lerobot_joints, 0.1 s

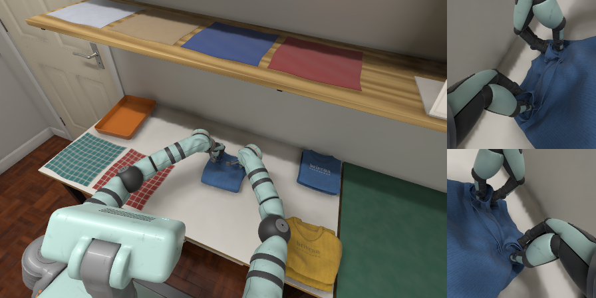R joints 92 23 -57 44 78 -66 38, 745 -35 834, 0 0 -100, 93 36 0, 2, tips 13 31 105, 18 45 104, 2 45 105. L joints 86 27 -46 52 73 -73 37, 740 74 833, 0 1 -100, -93 36 0, 0, tips 13 -33 105, 18 -43 106, 4 -43 105. Torso joints 145. Base. Camera 103 -170 1641, 64 22 -74, 38 -92 5
{"right_j1.pos": 92.4, "right_j2.pos": 23.4, "right_j3.pos": -57.2, "right_j4.pos": 44.4, "right_j5.pos": 78.1, "right_j6.pos": -66.4, "right_j7.pos": 37.7, "right_grip.pos": 2, "right_thumb_x.pos": 13.2, "right_thumb_y.pos": 30.5, "right_thumb_z.pos": 104.8, "right_index_x.pos": 17.7, "right_index_y.pos": 44.7, "right_index_z.pos": 104.5, "right_middle_x.pos": 2.2, "right_middle_y.pos": 45.1, "right_middle_z.pos": 105.3, "left_j1.pos": 85.7, "left_j2.pos": 27.1, "left_j3.pos": -46.2, "left_j4.pos": 52.2, "left_j5.pos": 72.6, "left_j6.pos": -72.7, "left_j7.pos": 37.2, "left_grip.pos": 0, "left_thumb_x.pos": 13.0, "left_thumb_y.pos": -33.2, "left_thumb_z.pos": 104.6, "left_index_x.pos": 18.2, "left_index_y.pos": -43.5, "left_index_z.pos": 105.7, "left_middle_x.pos": 4.4, "left_middle_y.pos": -42.8, "left_middle_z.pos": 104.6, "t1.pos": 145.1, "forward.pos": 0.0, "left.pos": 0.0, "turn_left.pos": 0.0}

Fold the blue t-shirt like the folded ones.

{"right_j1.pos": 91.8, "right_j2.pos": 24.2, "right_j3.pos": -57.3, "right_j4.pos": 46.4, "right_j5.pos": 77.8, "right_j6.pos": -66.9, "right_j7.pos": 39.0, "right_grip.pos": 37, "right_thumb_x.pos": 12.2, "right_thumb_y.pos": 14.5, "right_thumb_z.pos": 104.8, "right_index_x.pos": 17.7, "right_index_y.pos": 63.7, "right_index_z.pos": 105.5, "right_middle_x.pos": 3.2, "right_middle_y.pos": 60.1, "right_middle_z.pos": 105.3, "left_j1.pos": 85.2, "left_j2.pos": 27.7, "left_j3.pos": -46.3, "left_j4.pos": 53.9, "left_j5.pos": 72.6, "left_j6.pos": -73.4, "left_j7.pos": 38.2, "left_grip.pos": 36, "left_thumb_x.pos": 13.0, "left_thumb_y.pos": -15.2, "left_thumb_z.pos": 104.6, "left_index_x.pos": 17.2, "left_index_y.pos": -62.5, "left_index_z.pos": 106.7, "left_middle_x.pos": 3.4, "left_middle_y.pos": -62.8, "left_middle_z.pos": 105.6, "t1.pos": 145.1, "forward.pos": 0.0, "left.pos": 0.0, "turn_left.pos": 0.0}
